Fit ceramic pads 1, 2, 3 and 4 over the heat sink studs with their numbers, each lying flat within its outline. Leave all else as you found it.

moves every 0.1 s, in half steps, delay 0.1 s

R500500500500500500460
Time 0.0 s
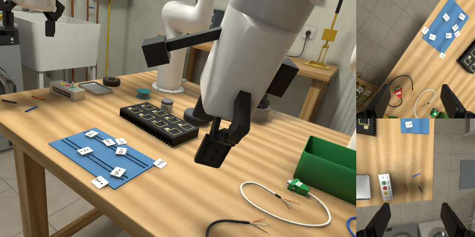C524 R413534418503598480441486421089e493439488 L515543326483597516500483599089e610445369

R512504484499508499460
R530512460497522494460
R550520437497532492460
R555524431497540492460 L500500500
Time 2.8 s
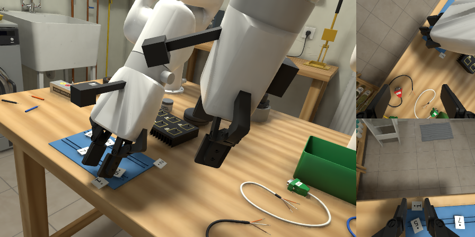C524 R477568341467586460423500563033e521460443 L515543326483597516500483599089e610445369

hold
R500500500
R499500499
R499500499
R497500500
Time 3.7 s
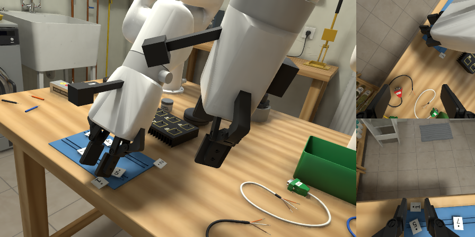C524 R477569341468586460422500563033e521460443 L515543326483597516500483599089e610445369

R497528503
R499536504
R501526501
R500514500
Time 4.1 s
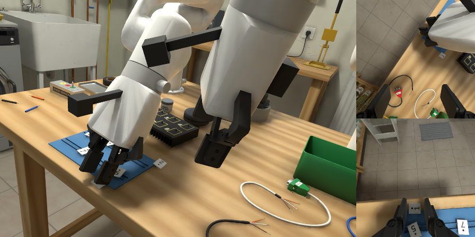C524 R477574341468586461422500563033e521463440 L515543326483597516500483599089e610445369

hold
hold
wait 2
R501500499
R501500499501500499491
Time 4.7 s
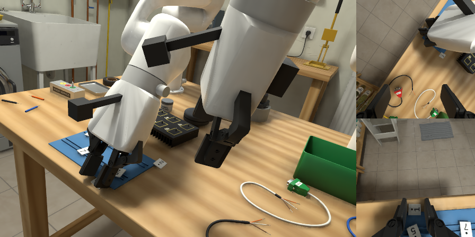C524 R476575341468586461422500563033e521463440 L515543326483597516500483599089e610445369

hold
hold
R500500500
hold
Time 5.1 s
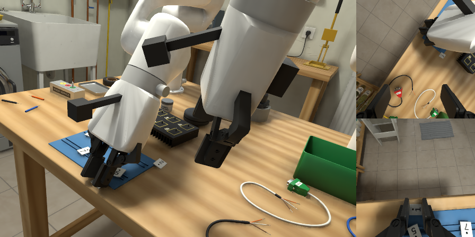C524 R477575341468586461422500563025e520463440 L515543326483597516500483599089e610445369

hold
R500500500500500500493
hold
hold
hold
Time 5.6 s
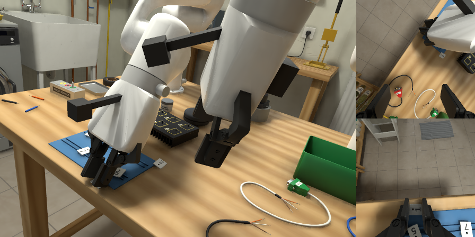C524 R477575341468586461422500563024e520463440 L515543326483597516500483599089e610445369

R500502500
R500502500499500501504
hold
R500504500500500500500
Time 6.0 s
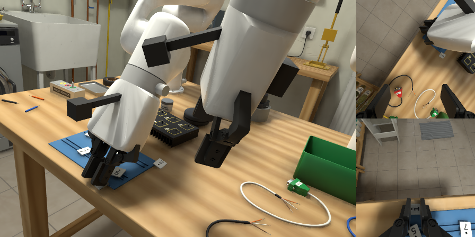C524 R476574341468586460422500563017e520463440 L515543326483597516500483599089e610445369

hold
hold
R500500500
hold
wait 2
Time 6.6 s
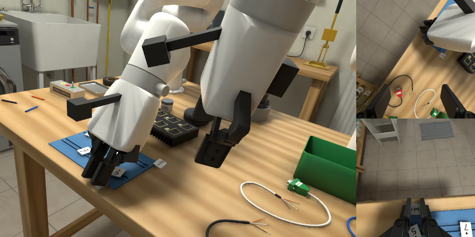C524 R476574341468586461422500563017e520463440 L515543326483597516500483599089e610445369

hold
R501498501500502500507
R504494501500502500516
hold
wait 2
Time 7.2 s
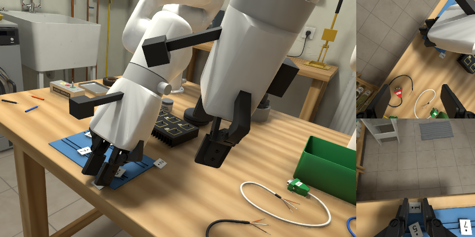C524 R477574341468586461423500564032e521463440 L515543326483597516500483599089e610445369

hold
R500506500
R500510500
R500510500
hold
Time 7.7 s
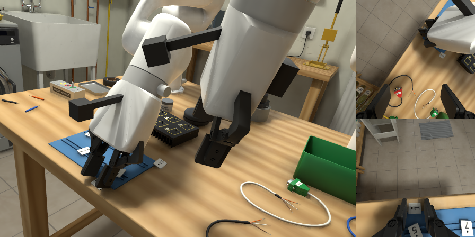C524 R477575341468586461423500564033e521463440 L515543326483597516500483599089e610445369

hold
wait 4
R503500500
hold
hold
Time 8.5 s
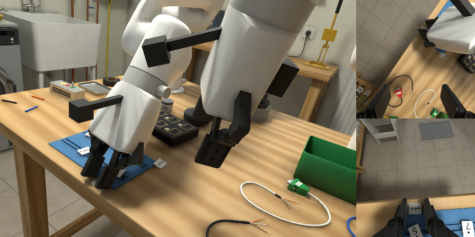C524 R477575341468586461423500564033e521463440 L515543326483597516500483599089e610445369

hold
R499500501500500500492
R500500500
hold
hold
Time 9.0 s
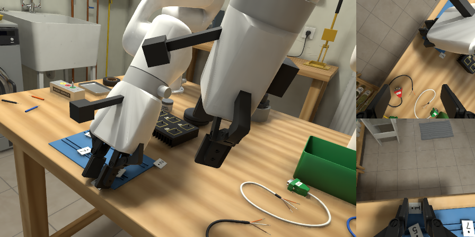C524 R477575341468586461423500564025e521463440 L515543326483597516500483599089e610445369

hold
R500500500500500500492
hold
hold
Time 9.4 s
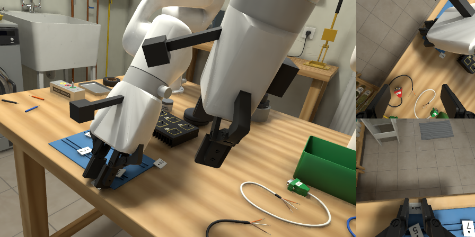C524 R477575341468586461423500564025e521463440 L515543326483597516500483599089e610445369

hold
hold
hold
R500492500
R500482503
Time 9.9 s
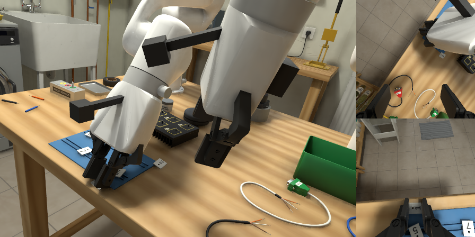C524 R477575341468586461423500564024e521463440 L515543326483597516500483599089e610445369

R503462517499490501500
R505452538499480501500
R508452558497470503500
R514464569497464503500
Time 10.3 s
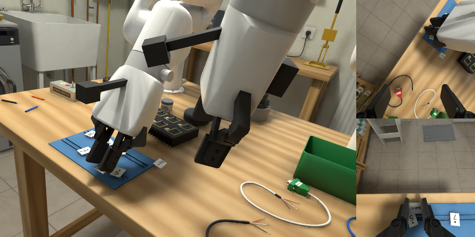C524 R478568346470585457418500557024e520458445 L515543326483597516500483599089e610445369

R516478576497460503500
R513482576496458501500
R513488576497458500500
R516488576497458500500
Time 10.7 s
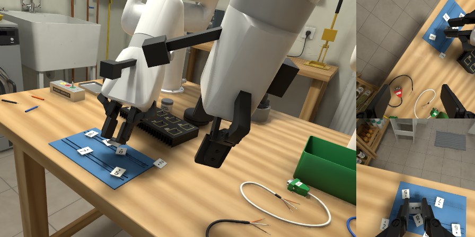C524 R480563360481584449406499534024e511448456 L515543326483597516500483599089e610445369

R516490576497458500500
R514492578494458500500
R516496576496458499500
R517498577496456499500
